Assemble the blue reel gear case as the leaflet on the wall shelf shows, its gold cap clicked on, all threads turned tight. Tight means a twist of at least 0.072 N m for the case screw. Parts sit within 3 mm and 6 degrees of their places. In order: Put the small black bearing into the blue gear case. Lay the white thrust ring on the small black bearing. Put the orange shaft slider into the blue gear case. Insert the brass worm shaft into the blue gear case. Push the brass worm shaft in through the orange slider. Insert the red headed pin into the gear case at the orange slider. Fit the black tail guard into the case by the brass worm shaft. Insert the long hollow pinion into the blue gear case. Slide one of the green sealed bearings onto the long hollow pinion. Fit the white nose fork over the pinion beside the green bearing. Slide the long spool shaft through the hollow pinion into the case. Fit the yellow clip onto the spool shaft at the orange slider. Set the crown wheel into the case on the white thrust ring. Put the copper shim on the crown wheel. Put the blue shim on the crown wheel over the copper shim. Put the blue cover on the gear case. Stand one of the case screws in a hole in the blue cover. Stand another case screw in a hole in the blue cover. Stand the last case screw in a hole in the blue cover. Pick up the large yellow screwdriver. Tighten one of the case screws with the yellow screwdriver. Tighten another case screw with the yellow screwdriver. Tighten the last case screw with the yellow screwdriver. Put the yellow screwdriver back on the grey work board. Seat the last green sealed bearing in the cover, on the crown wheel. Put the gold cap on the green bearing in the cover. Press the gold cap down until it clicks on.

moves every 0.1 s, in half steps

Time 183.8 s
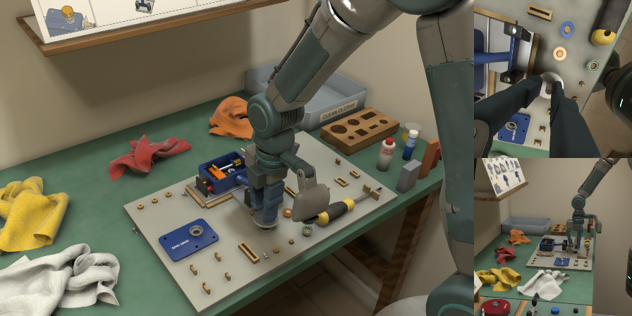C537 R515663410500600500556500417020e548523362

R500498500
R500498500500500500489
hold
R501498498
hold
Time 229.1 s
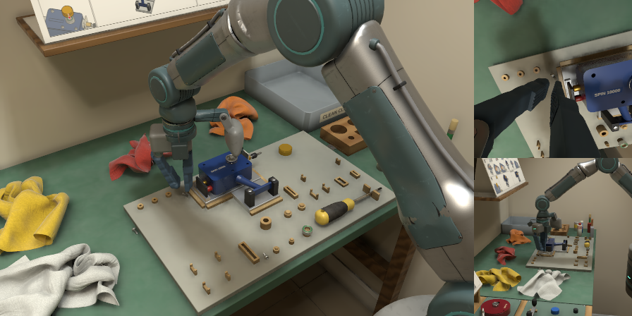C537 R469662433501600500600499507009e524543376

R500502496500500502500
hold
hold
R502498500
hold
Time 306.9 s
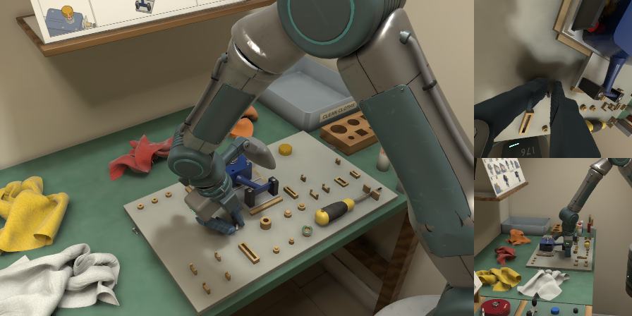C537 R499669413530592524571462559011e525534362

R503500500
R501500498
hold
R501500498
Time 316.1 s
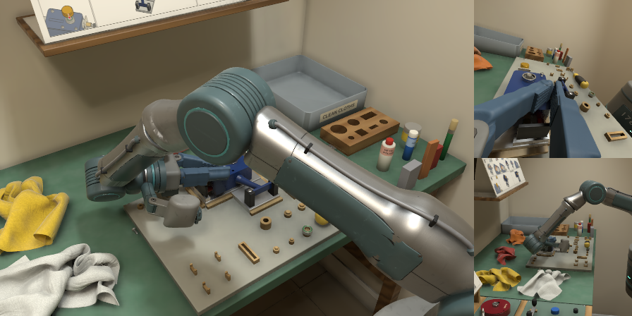C537 R494651435593519533534500406003e495577374

R504498499500500500506
R502498501
hold
hold
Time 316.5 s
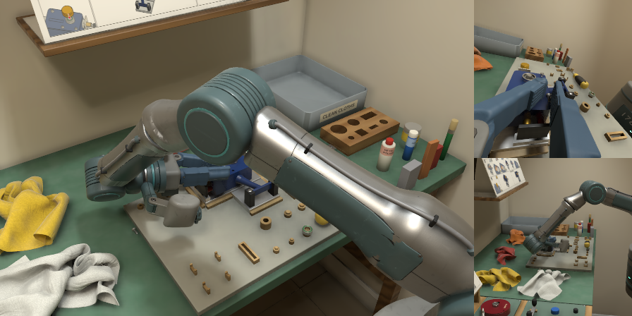C537 R494651435593519533534500406012e495577374

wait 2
R504498499
hold
R504494499
R503492497
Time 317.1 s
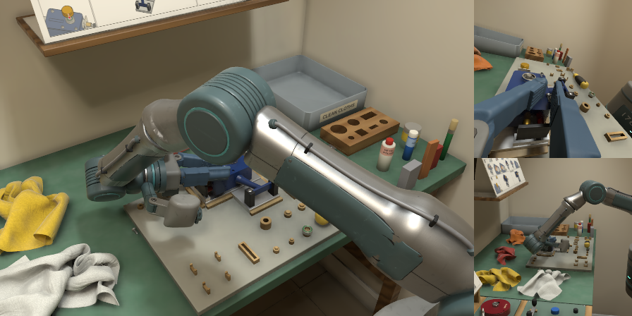C537 R494651435593519533534500406012e495577374

R503486497
R503484497
R503484499
R503488499
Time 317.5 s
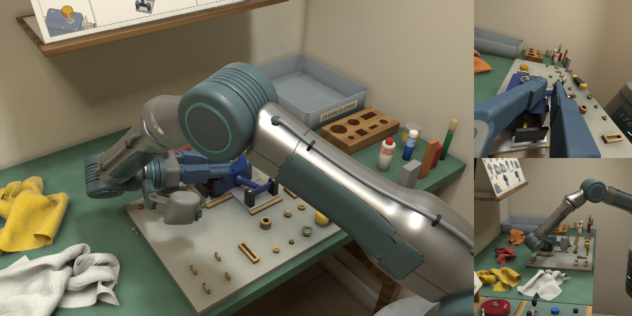C537 R494649434593519533534500406012e496575374

hold
hold
hold
R503492499499500504500
R503488499495498509503
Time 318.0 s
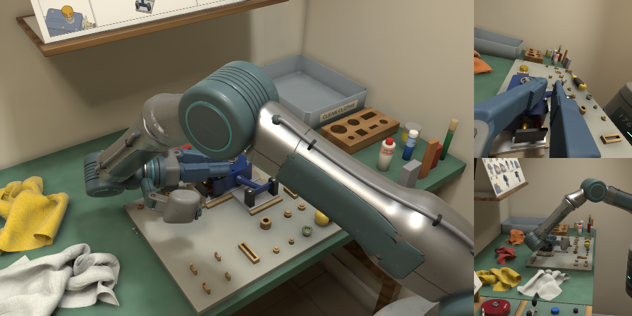C537 R494648434593519533534500406012e496574373

R502486501487496525500
R500488500480494542504
R499494497472492556500
R497500497468488563500
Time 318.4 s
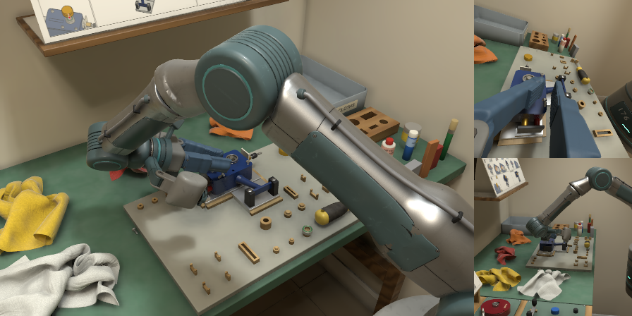C537 R494646434585541533537497407016e504558371

R495504497466488568500
R493504496465490570500
R494502494466490568500
R492500493467488568503
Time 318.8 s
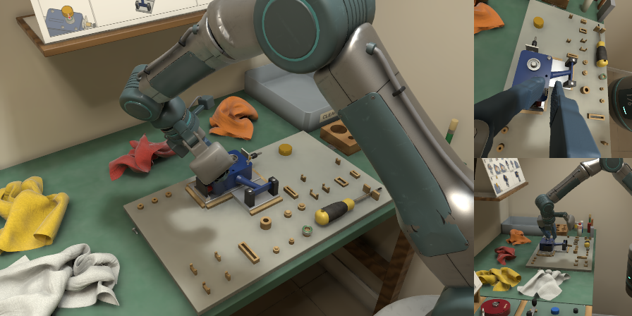C537 R492647433548586521548494412016e522539368

R491498492466488566503
R490496497470490561503
R492494497477494547500
R495494497485496531500
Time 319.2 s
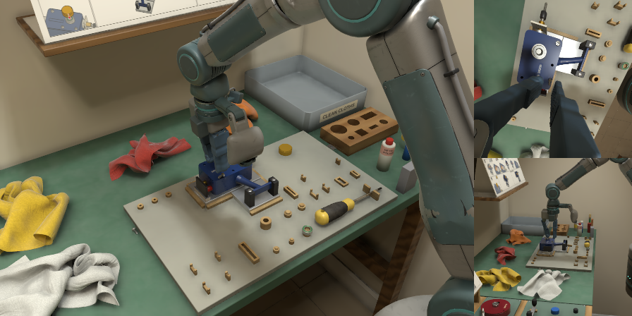C537 R490647432507600503556499417019e537531369

R498498496493498514500
hold
hold
hold
hold
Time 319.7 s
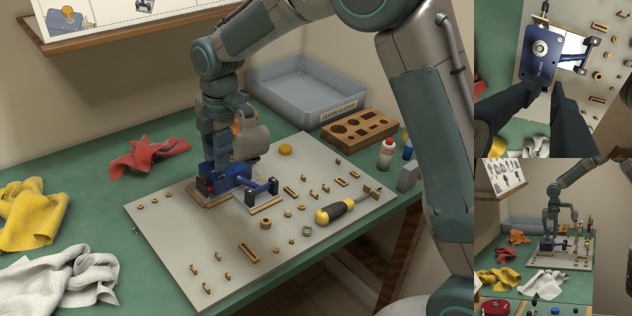C537 R490647432501600500556499417019e539530369

R503500499500500500497
R506506502499500502496
R513514506
R518518510500500500500
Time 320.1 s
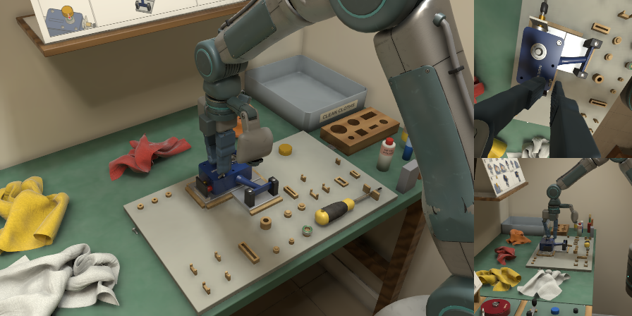C537 R491649433500600499556499417015e539531370

R518520510
R516522508
R511522505
R508518503
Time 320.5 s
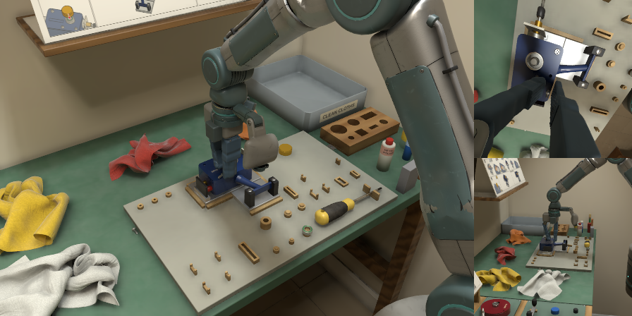C537 R494654435500600499556499417015e539532373

R503512499
R501506498
R499502497
hold
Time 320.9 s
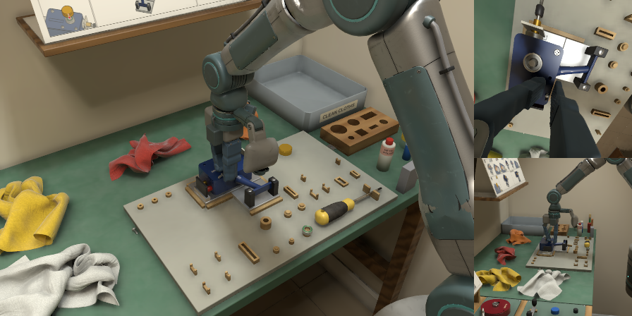C537 R494656435500600499556499417015e539533374

R501498498
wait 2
R501498498
R501500498
hold
R501500498
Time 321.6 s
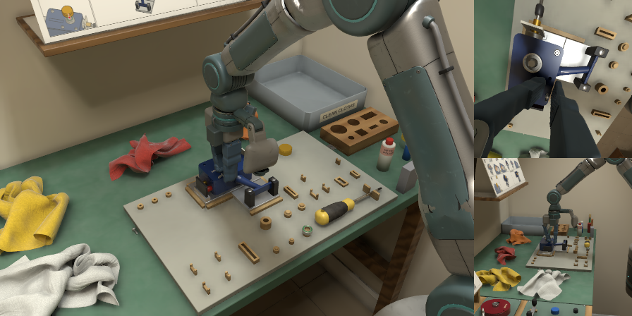C537 R494656435500600499556499417015e538533374

R501500498
hold
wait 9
R501498498500500500495
hold
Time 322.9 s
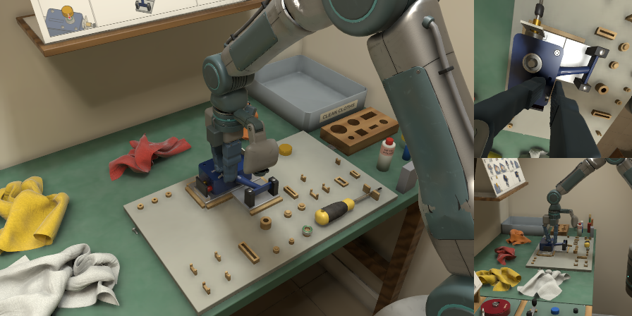C537 R494657435500600499556499417014e538533374

hold
hold
hold
hold
hold
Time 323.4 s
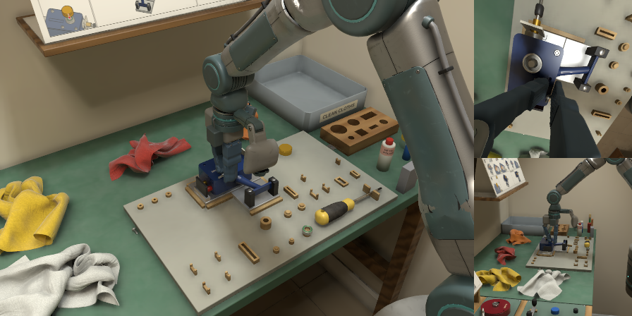C537 R494657435500600499556499417010e538533374

R501498498
R501500498
hold
R499500497
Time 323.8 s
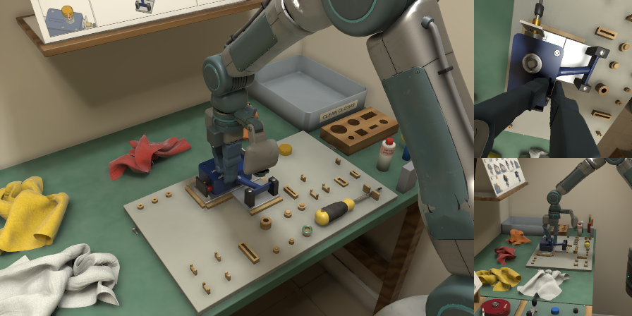C537 R494657435500600499556499417010e538534374

R499498497500500500503
R501498498500500500503
R501500498500500500503
R501498498500500500503
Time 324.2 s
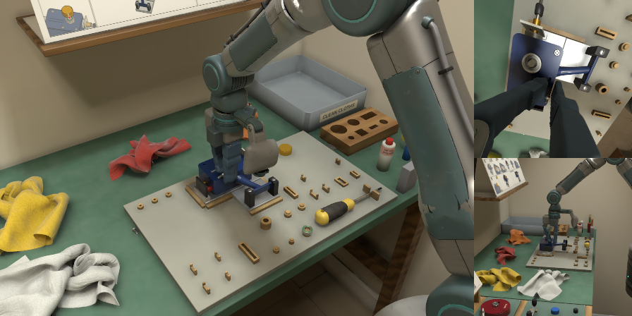C537 R494657435500600499556499417012e538533374

R501500498500500500496
hold
hold
hold
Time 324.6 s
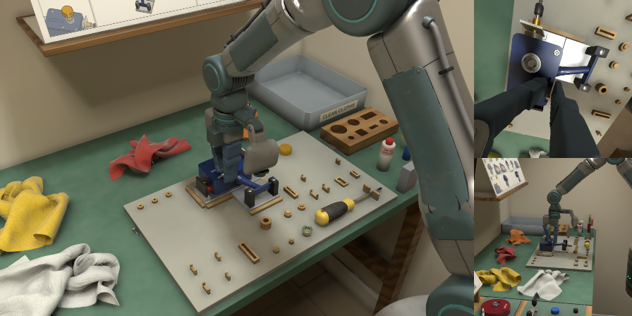C537 R494657435500600500556499417011e538533374

hold
hold
hold
R501494498
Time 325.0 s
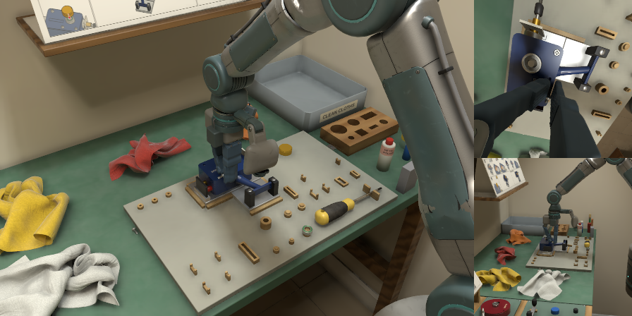C537 R494657435500600499556499417008e538534374

R500490500
R500478500504500498500
R499470502507498493500
R494470505516496480500
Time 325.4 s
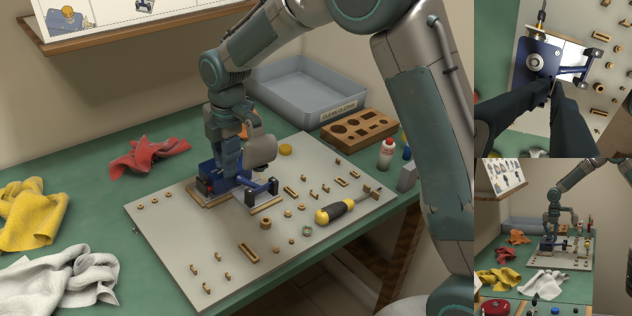C537 R494653436504600503557500418008e539532372

R491476513528496463500
R486484517540494450500
R483486520548492443500
R482488521551492441500
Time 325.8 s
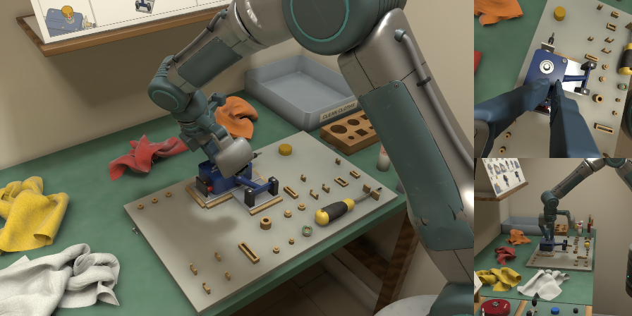C537 R492650439533591527561501421008e527536368

R482484524551492438500
R481484525553492437500
R477484523551490438500
R479486519550490440500
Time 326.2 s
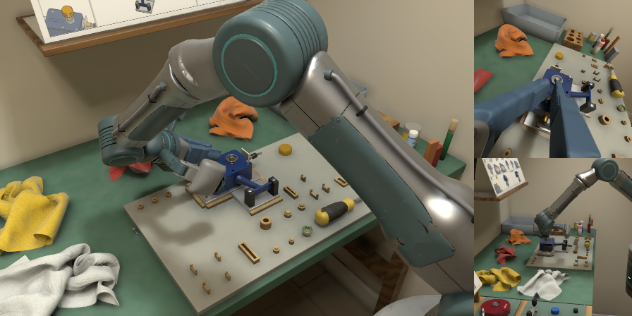C537 R486647445564549559567501426008e508551367

R482488516546492445500
R487492512537494458500
R490494508523496472500
R499494504512498487500
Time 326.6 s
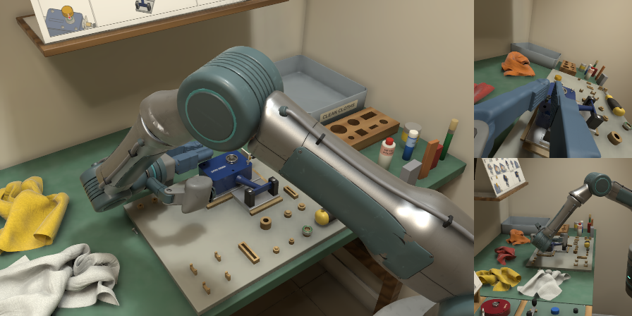C537 R483645447571516569570499428008e497567368

hold
R504498499501500499500
hold
hold
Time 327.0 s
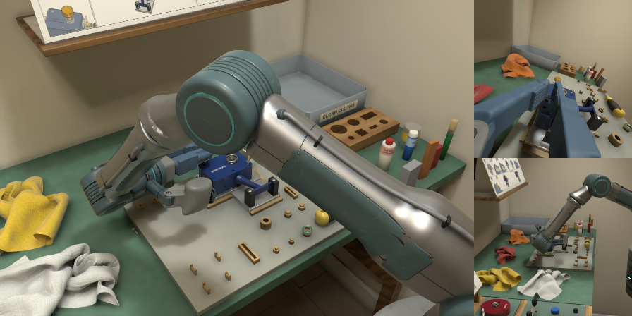C537 R483645447571515569570500429008e496569368

hold
hold
hold
hold
R504498501
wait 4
R503500500
R503504500
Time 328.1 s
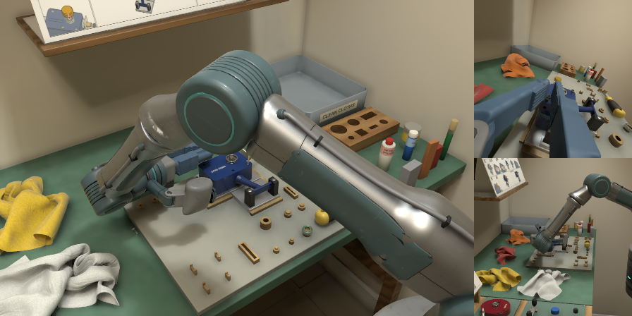C537 R483646447571515569570500429008e496569369

R503506500
R503504500
hold
R503498500
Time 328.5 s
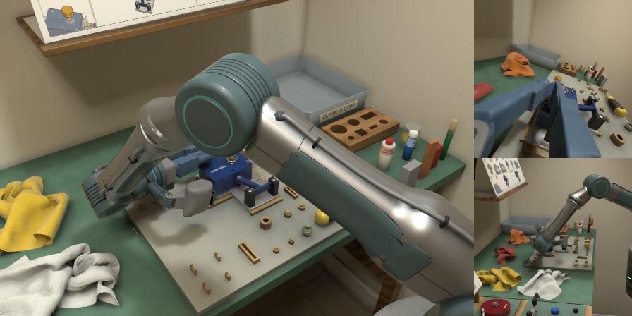C537 R483647447571515569570500429008e496570369

hold
hold
R503498500
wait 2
R503498500
hold
R503500500
R503502500
hold
R501500499
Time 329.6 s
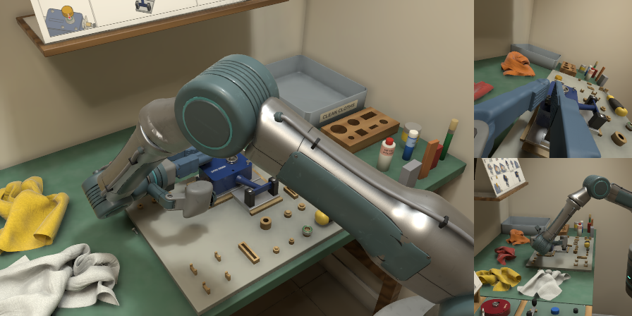C537 R483648447571515569570500429008e495570369

R501500499
R503502500
hold
R503500500
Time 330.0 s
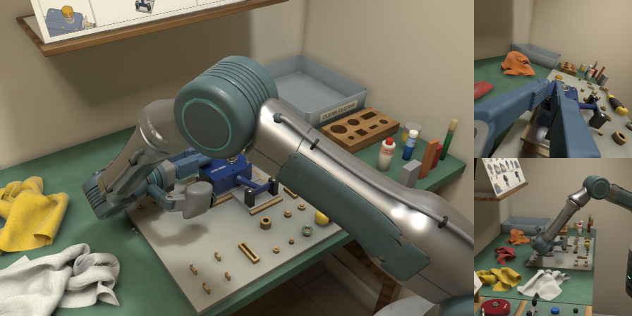C537 R483648447571515569570500429008e495571369

R504500499
R504502499
R503502500
R503498500
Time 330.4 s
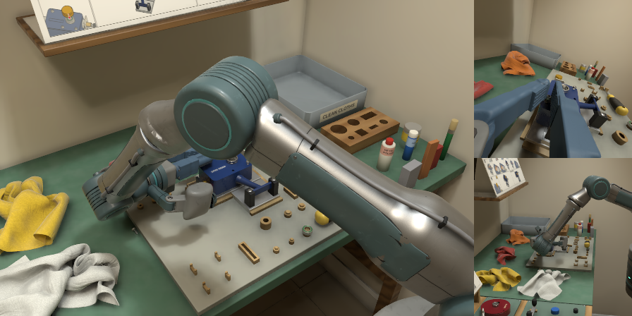C537 R483649447571514569570500429008e495571369

hold
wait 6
R503500500
R503502500
hold
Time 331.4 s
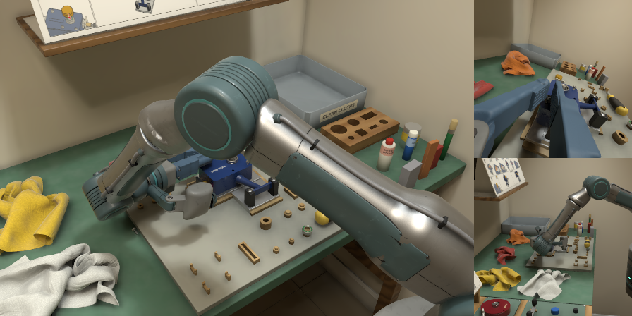C537 R483649447571514569570500429008e495571369

R503498500
hold
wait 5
R501498501
R500498500
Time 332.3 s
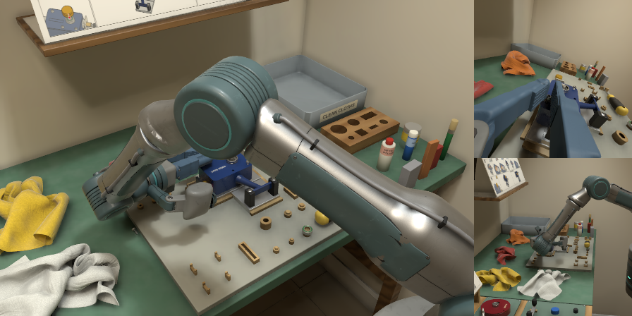C537 R483649447571515569570500429008e495571369

hold
R503498497
hold
R506498497
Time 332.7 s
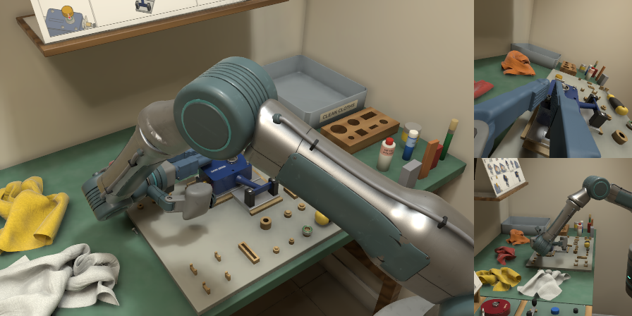C537 R483649447571515569570500429008e495571369

R506498500
hold
R503496503
hold
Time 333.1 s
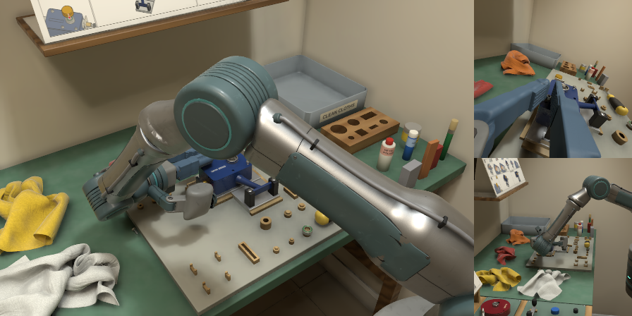C537 R483649447571515569570500429008e495571369

R501498501
R500498500
hold
R501498499
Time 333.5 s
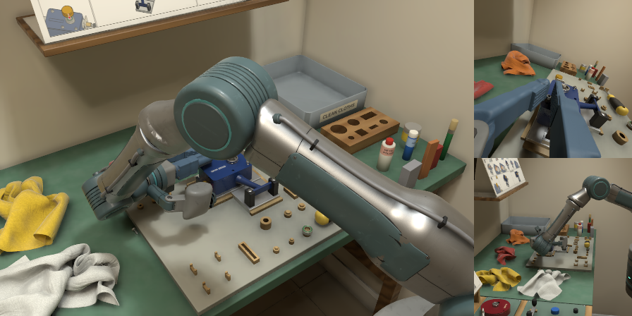C537 R483649447571515569570500429008e495571369

hold
hold
R504498499
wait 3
R503498500
R503500500
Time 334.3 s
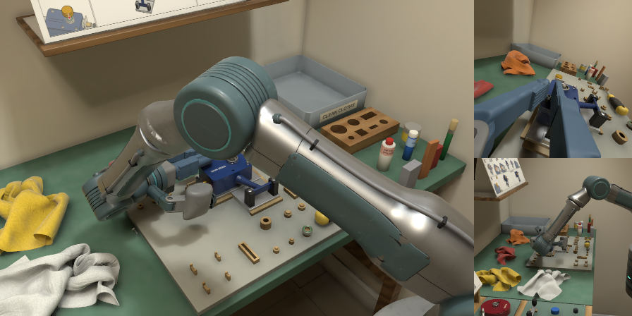C537 R483649447571515569570500429008e495571369

hold
R503500500
R503500500
R503502500
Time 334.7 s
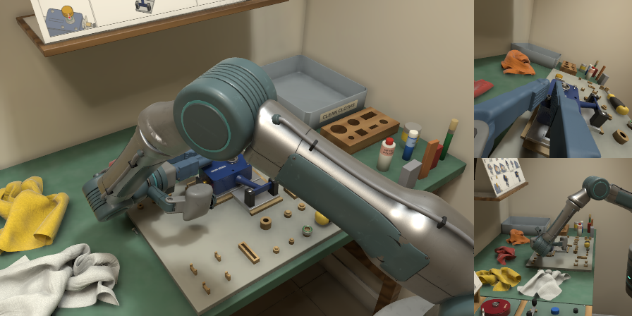C537 R483649447571515569570500429008e495571369

hold
R503500500
R503502500
R503498500
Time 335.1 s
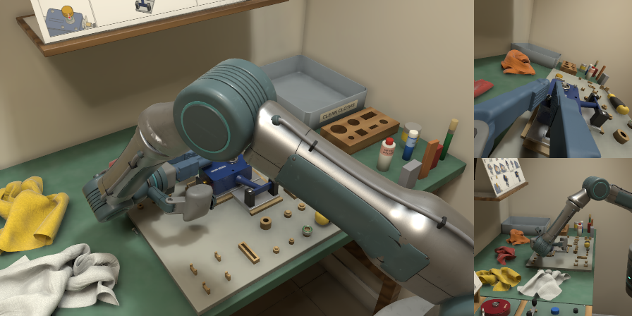C537 R483650447571514569570500429008e495572369

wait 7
R503498500
hold
R501498499
hold
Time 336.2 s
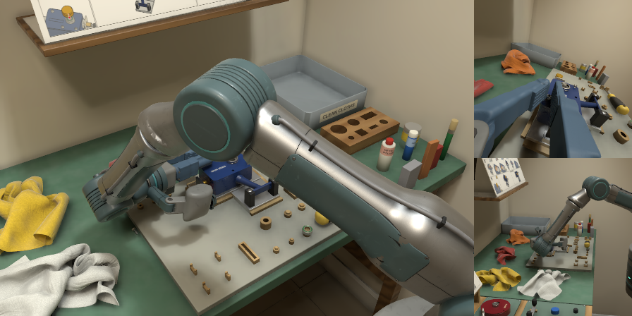C537 R483650447571515569570500429008e495572369

R503498497
R506498497
R507498499
R506498503
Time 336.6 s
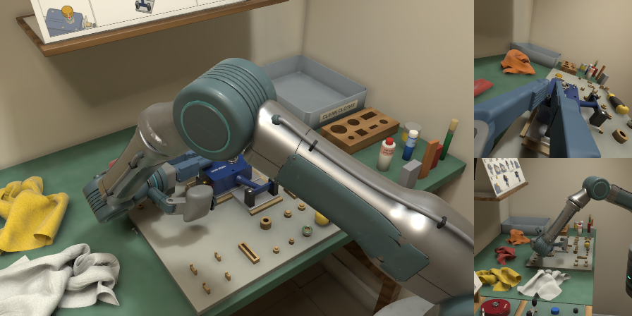C537 R483650447571515569570500429008e495571369

R504498504
R503498506
R501498504
R499498501
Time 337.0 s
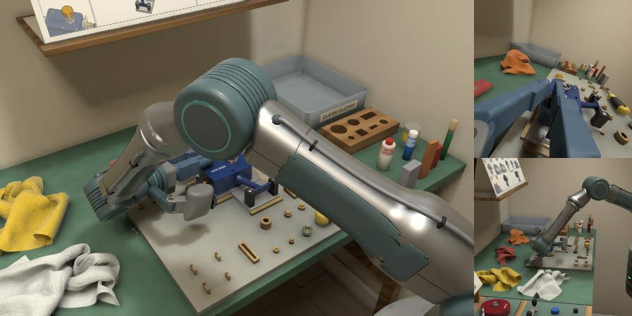C537 R484650448571515569570499429008e495572370

R497498497
R499498496
R501498496
hold
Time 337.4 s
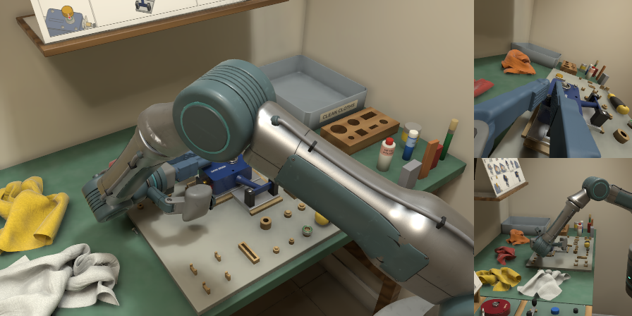C537 R483650447571515569570499429008e495572369

R506498500
hold
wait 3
R503498500
R503500500
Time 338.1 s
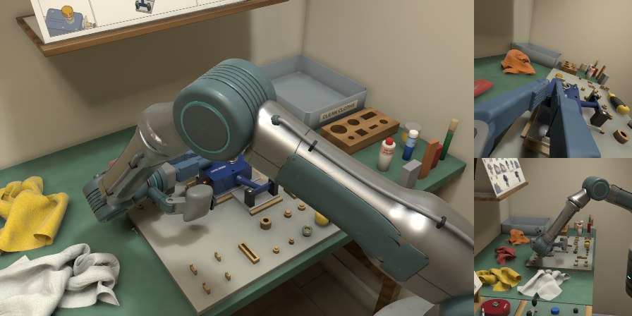C537 R483650447571515569570500429008e495572369

R503502500
hold
hold
R503498500499500501500
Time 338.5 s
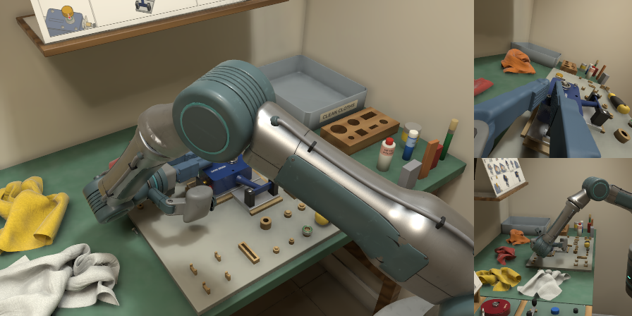C537 R483651447571515569570500429008e495572369

hold
hold
R503498500500500500504
hold
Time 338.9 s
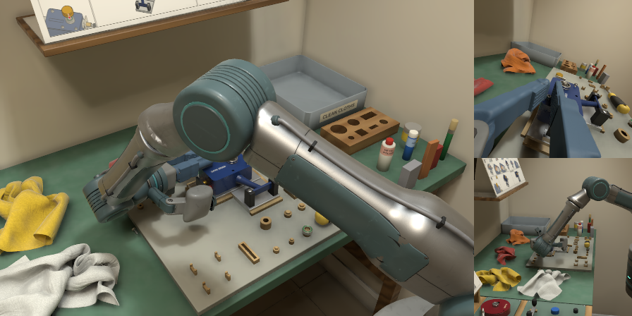C537 R483651447571515569570499429008e495572369

hold
hold
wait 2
R503494500
R504490499
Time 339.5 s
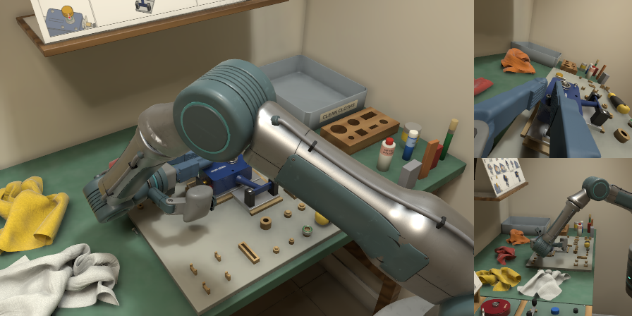C537 R483651447571515569570499429012e495572369

R504482499500500500503
R503476497
R503474497
R503478500
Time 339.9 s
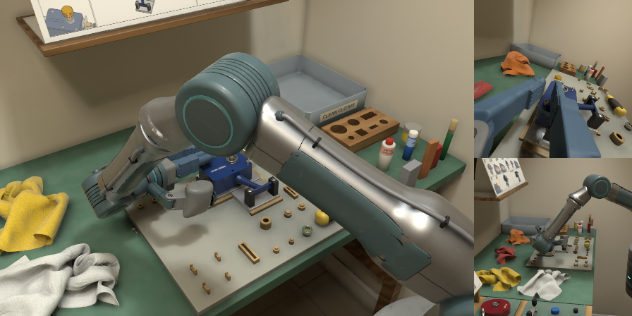C537 R483647447571515569570499429015e496569369

R503486500
R503492500
hold
hold
